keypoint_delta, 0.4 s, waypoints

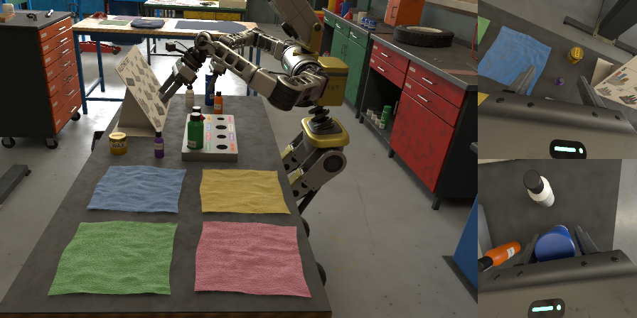R -108 562 1823, -33 94 -7, -22 0 98, 63. L -216 413 1226, -63 77 -14, -23 0 97, 82. Base. Camera 1474, 3 46 89, 100 -6 0

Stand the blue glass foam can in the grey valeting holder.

R500500500498500508502500492 L500500500 B500500500
